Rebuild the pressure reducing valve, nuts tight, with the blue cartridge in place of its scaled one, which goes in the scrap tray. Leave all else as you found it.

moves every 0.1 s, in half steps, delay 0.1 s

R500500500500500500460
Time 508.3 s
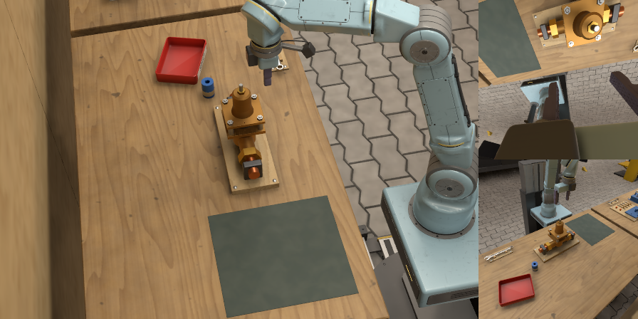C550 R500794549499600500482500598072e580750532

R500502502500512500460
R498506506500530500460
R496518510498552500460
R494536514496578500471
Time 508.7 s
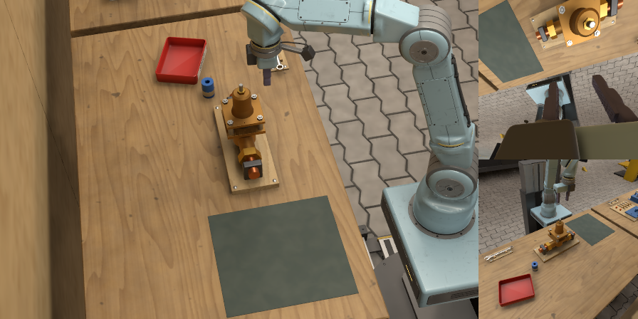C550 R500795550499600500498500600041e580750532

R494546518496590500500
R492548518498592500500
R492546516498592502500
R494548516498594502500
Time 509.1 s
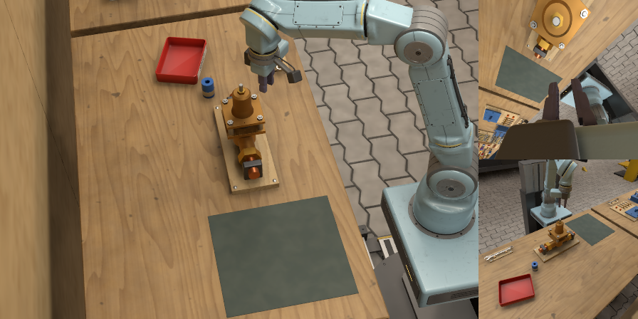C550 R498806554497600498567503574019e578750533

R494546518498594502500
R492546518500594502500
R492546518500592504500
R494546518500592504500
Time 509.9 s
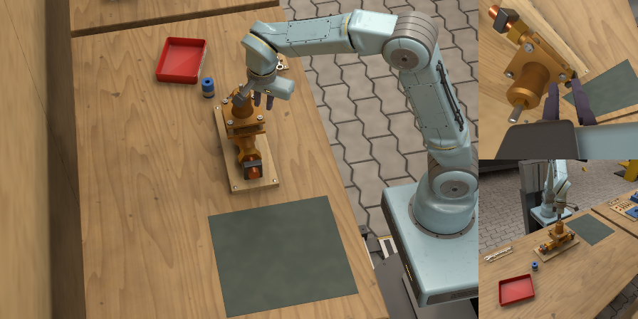C550 R495827561493600504587508451019e571753531

R498524504500520500500
R500514502
R500508500500500500500
hold
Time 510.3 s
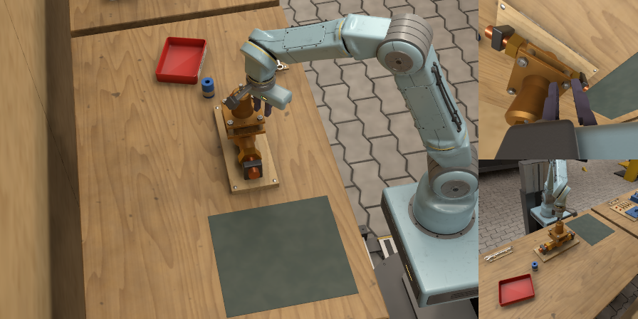C550 R495831562493600505582508443019e570753531

R500502500
hold
hold
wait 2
R496508492494544496500
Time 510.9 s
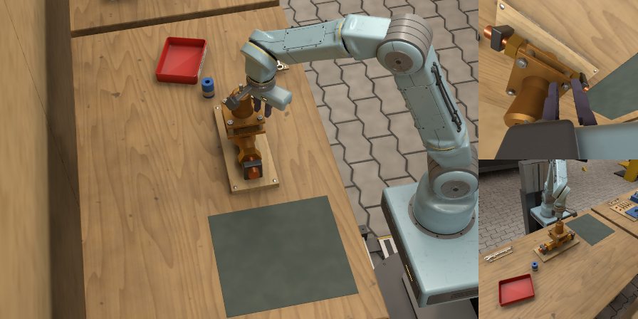C550 R495831562493600505582508443019e570753531

R494514486490588494500
R496514490492602496500
R504508498496596500490
R504504498498558500500e500500496
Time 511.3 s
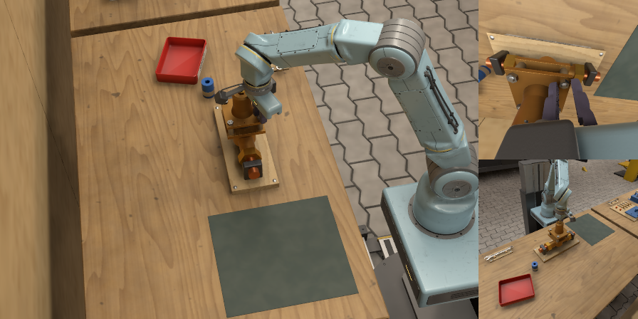C550 R494833560498600502534502406019e565755528

R502502496500512500500
R500500498500458500500
R498500498502414500500
R496500496502394498500
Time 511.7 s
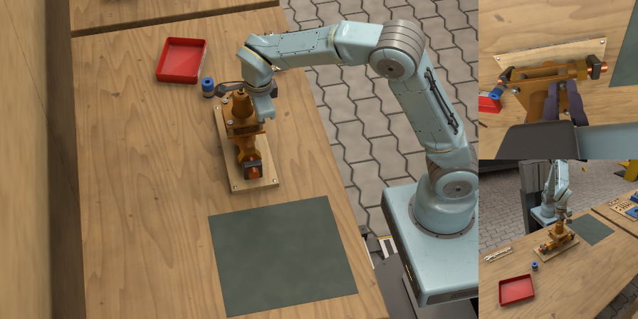C550 R494834560498600501539502408012e566755529

R498500496502390498490
R498500496502390498500
R498500496502400498510
R498500498502438498506
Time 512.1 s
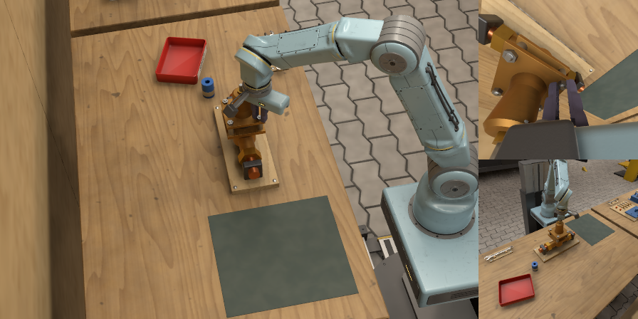C550 R494834559497600501594503466012e567755532

R496500500502484500500
R496500502500522500500
R498500504500546502497
R498498506502556506500
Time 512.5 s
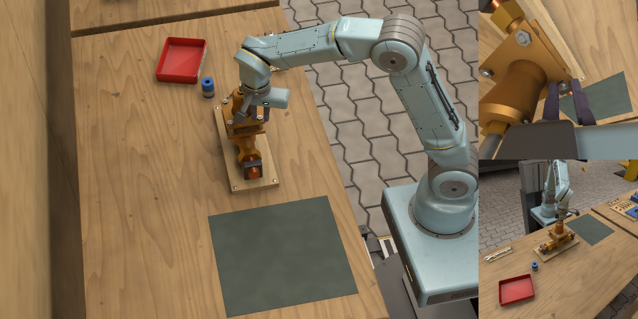C550 R493834559498600502597503475018e567755532

R500498508504554510500
R506498516504534508500
R514500524
R514500518
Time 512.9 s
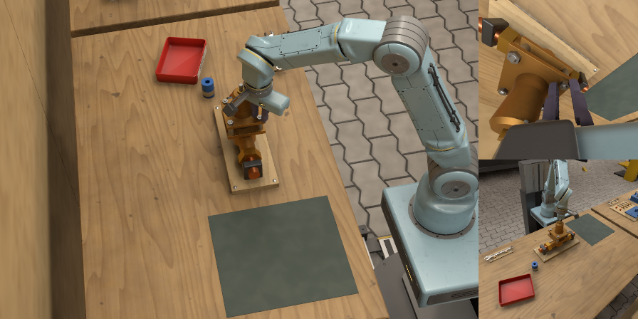C550 R494833561494600505582508443016e569754531

R510500502
R500500482
R488500472
R480500468
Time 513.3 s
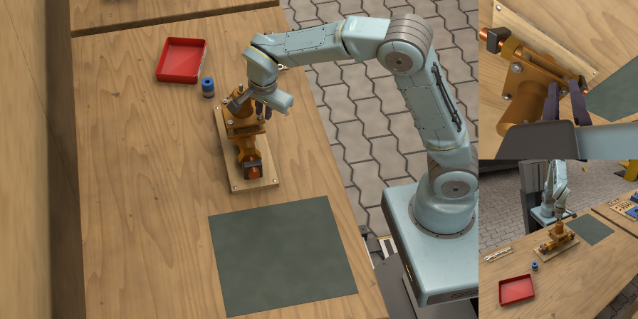C550 R495833561493600506582509443015e569753530

R480500466
R484500480
R490500500
R502502518
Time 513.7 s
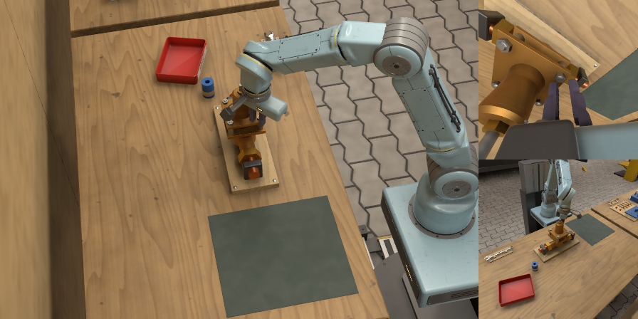C550 R491833556493600506582509443015e567754529

R512500526
R520500530
R520500532500500502500
R516500518
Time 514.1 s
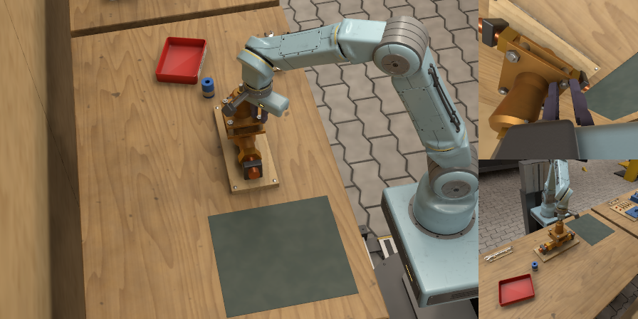C550 R494833561493600505582508443016e569754531

R510500502
R498500484
R488500474
R482500468
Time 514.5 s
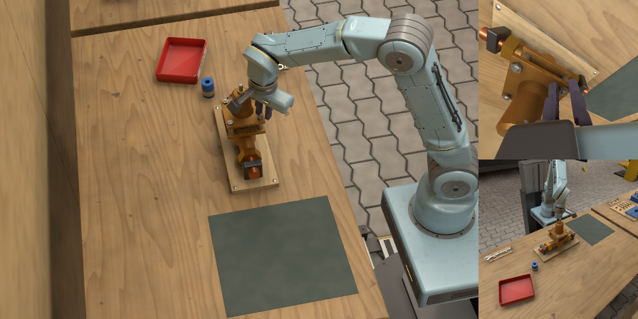C550 R495833561492600505582509443015e569753530

R480500466
R484500478
R488500498
R500500518
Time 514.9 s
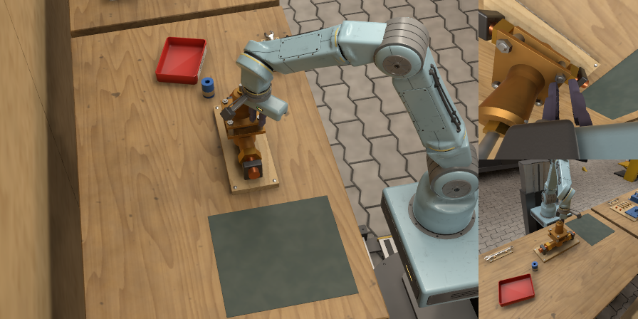C550 R491833556492600505582509443015e567754529

R514500526
R522498532
R520498532
R514500516
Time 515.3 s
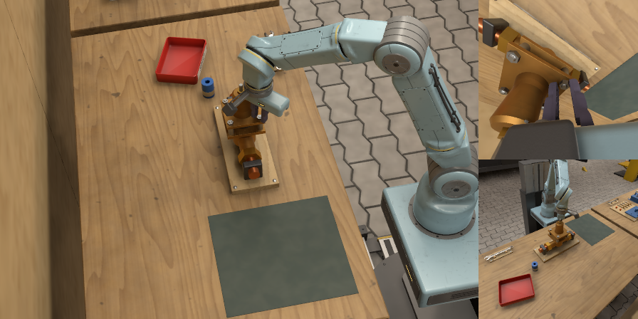C550 R494833561493600505582509443016e569754531

R510500500
R500500484
R488500472
R480500468
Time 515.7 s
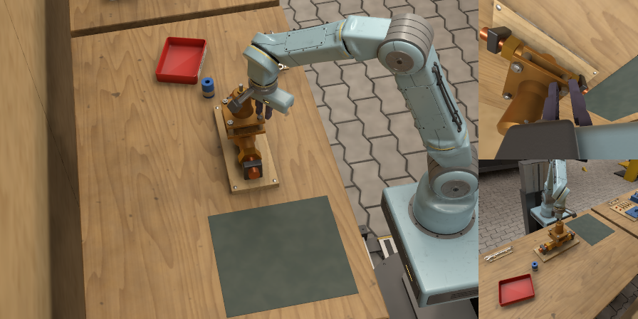C550 R495833561492600505582509443015e570753530

R480500464
R484500480
R488500498
R500500518
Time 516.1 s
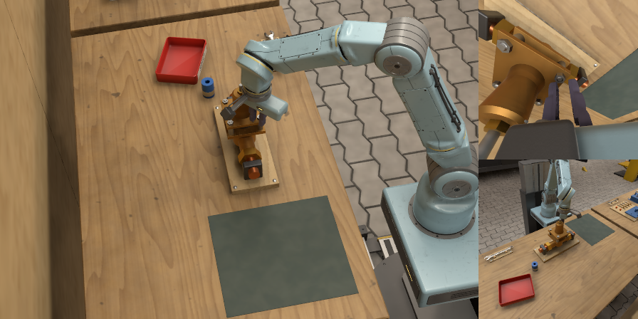C550 R492833556492600505582509443015e568754529

R512500526
R522500532
R520500532
R512500516
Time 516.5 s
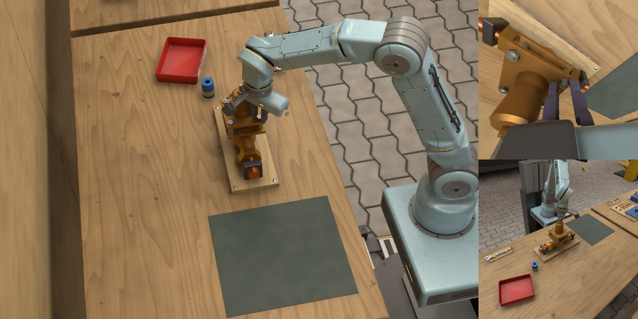C550 R494833561493600505582509443016e569754531

R504498500
hold
R500500498
hold
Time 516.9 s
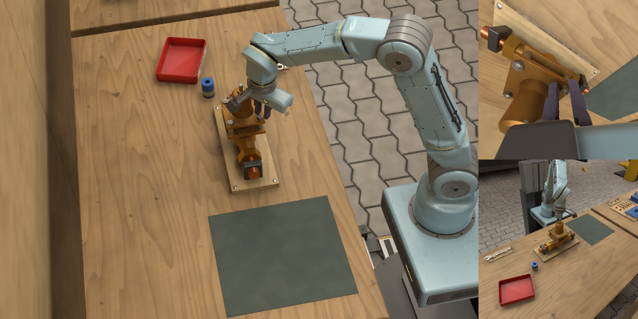C550 R495833562493600505582509443015e570753530

hold
R502500498
R502500496
R498500488
R492500478
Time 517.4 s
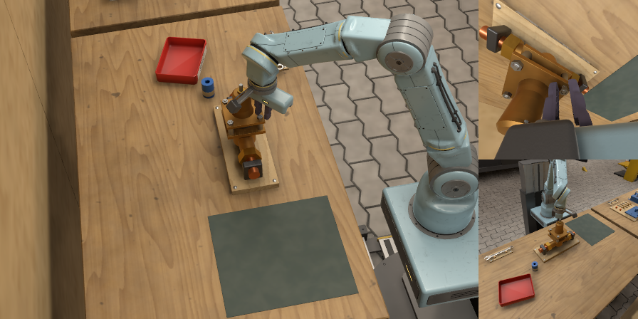C550 R495833561493600505582509443015e570753530

R484500468e494502498
R480500468
R484502478
R488502498
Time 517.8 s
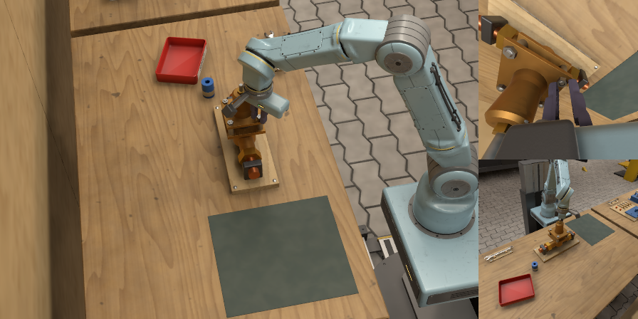C550 R492833556492600505582509443015e568754529

R502500518
R514498526
R520498530
R520500532
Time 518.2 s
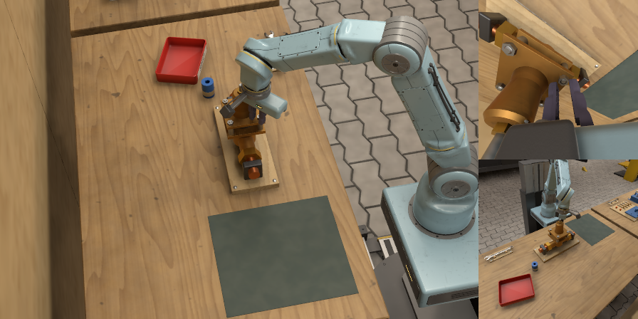C550 R493833559493600505582509443016e569754531

R516500520
R510500504
R500500484
R488500472
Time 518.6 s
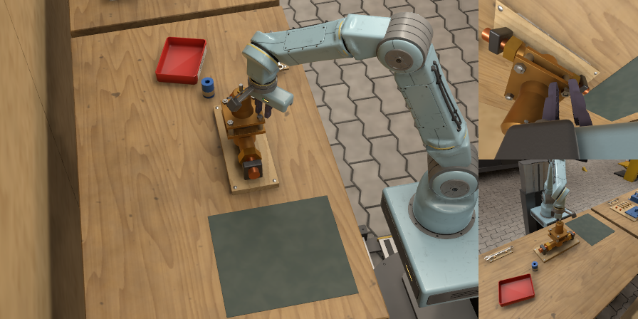C550 R496833562493600505582509443015e570753531

R480500468
R480500464
R484500478
R488500498
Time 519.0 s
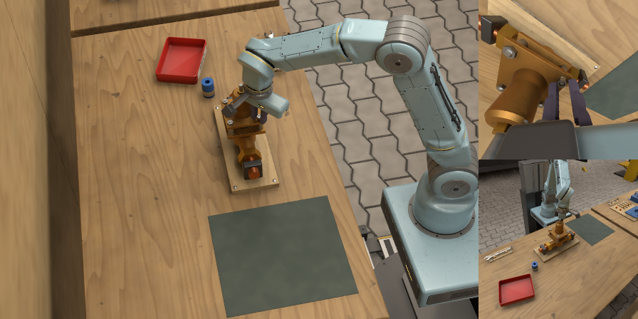C550 R492833557492600505582509443015e569754530

R500500518
R514500526
R522498532
R520498534
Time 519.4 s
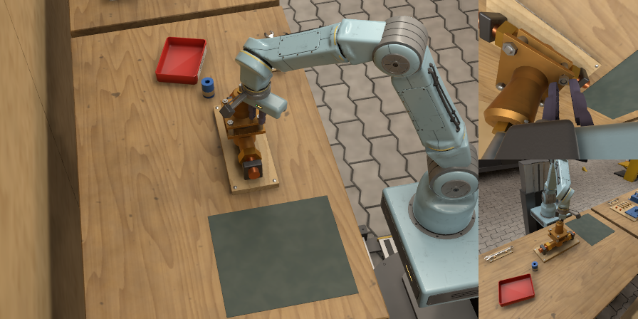C550 R493833559493600505582509443016e569754531

R516500518
R510500502
R500498484
R488498472
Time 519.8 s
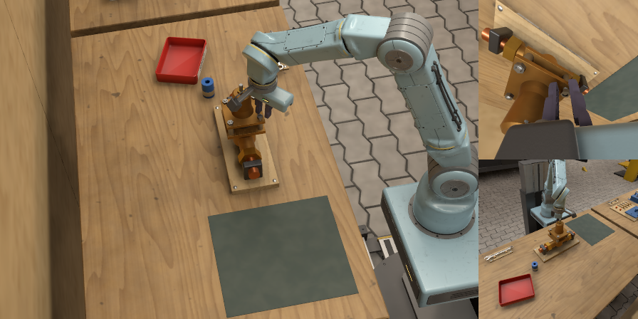C550 R496833562493600505582509443015e570753531

R480500468
R480500464
R484500478
R488500496
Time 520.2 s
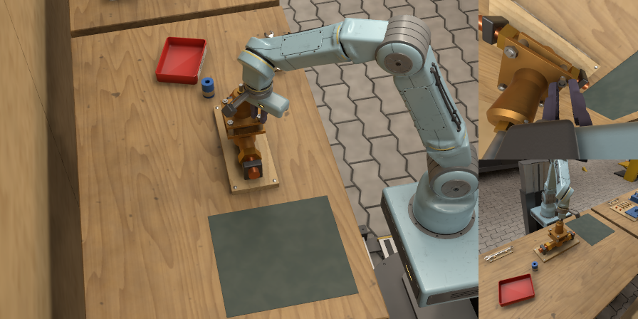C550 R492833556492600505582509443015e568754529

R500502518
R514500528
R520500530
R520500532
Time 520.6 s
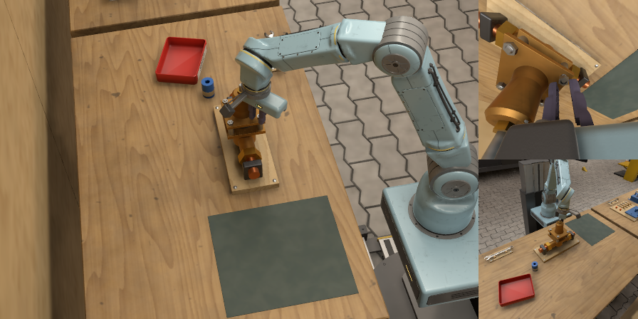C550 R492833558493600505582509443016e568754530

R516500518
R510498502
R500498484
R488500474
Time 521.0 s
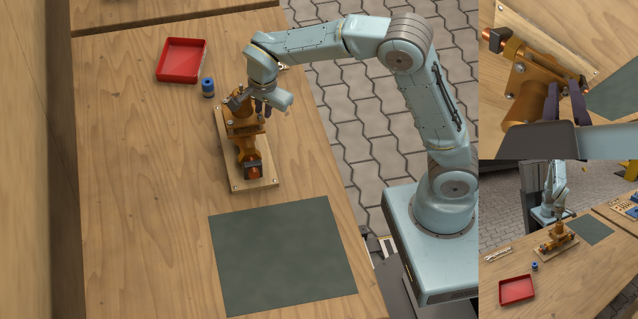C550 R496832562493600505582509443015e570753531

R480500468
R480500466
R484500480
R488500498
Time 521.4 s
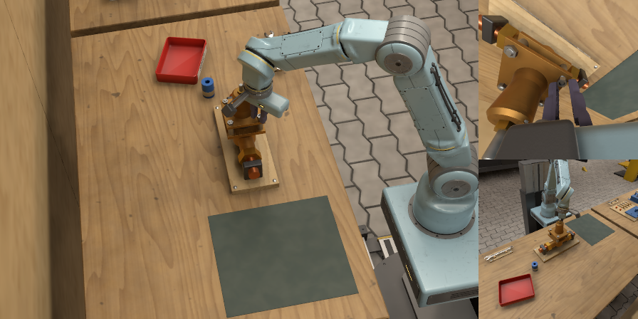C550 R492832556493600505582509443015e568754529

R500500518
R514500526
R522500530
R520500532
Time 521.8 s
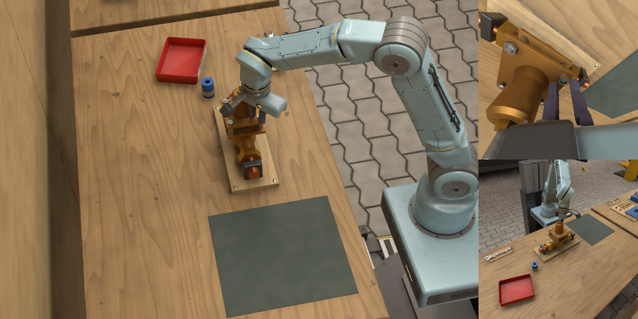C550 R493832559493600505582509443016e569754531

R516500518
R510500504
R500498484
R488498472
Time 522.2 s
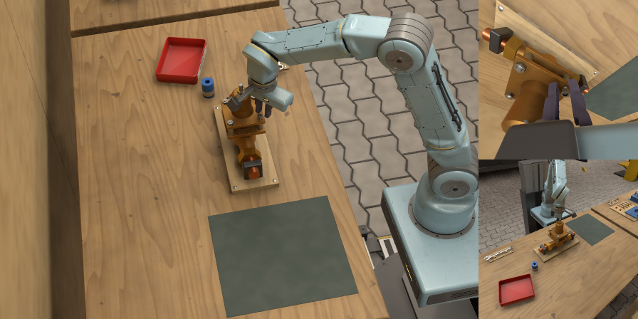C550 R496832562493600505582509443015e570753531

R480500468
R480500466
R488500482
R496500498
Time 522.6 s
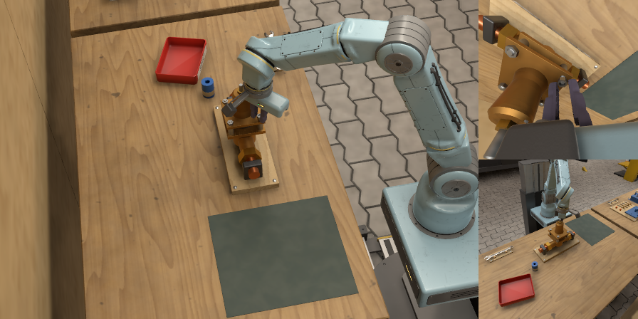C550 R492832556493600505582509443015e568754529

R500500506
hold
hold
hold
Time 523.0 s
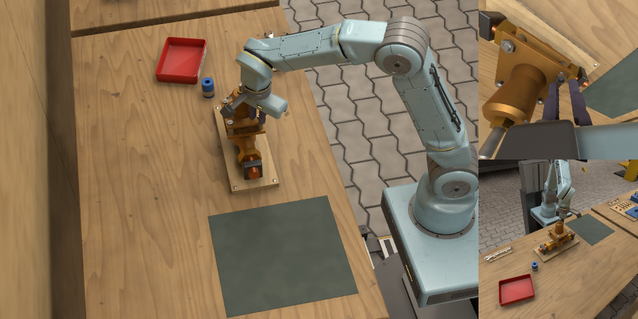C550 R492832557493600505582509443015e568754529

R496500504
R496500506
R502502512
R510500520
R516500530
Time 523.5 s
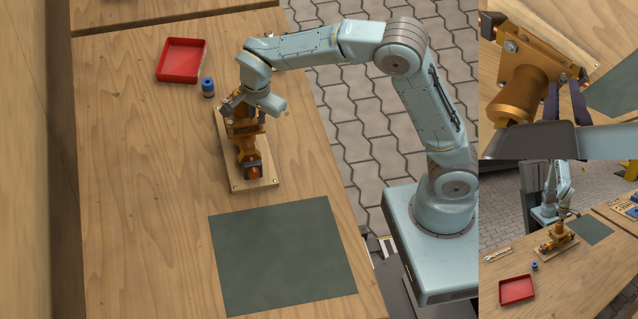C550 R492832558493600505582509443016e568754530

R520500530
R516500518
R510500502
R498498482
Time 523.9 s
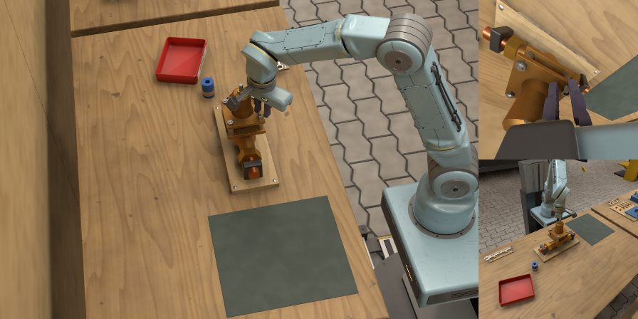C550 R495832563493600505582509443015e570753531

R488498472
R482500468
R482500466
R484500480
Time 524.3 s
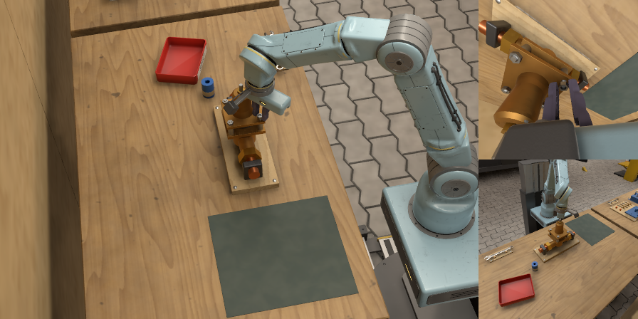C550 R493832558492600506582510443015e569754529

R488500498
R500500518
R514500526
R522500532
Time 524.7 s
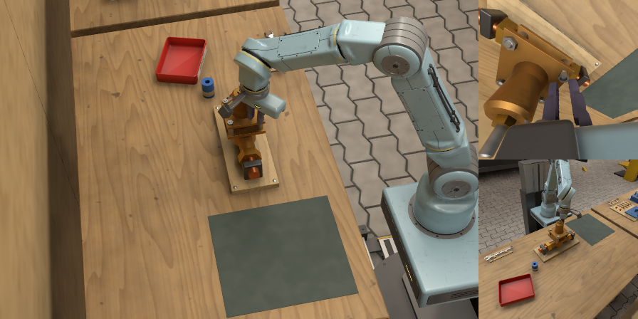C550 R492832558493600505582509443016e568754530

R520500534
R512500516
R504498500
hold
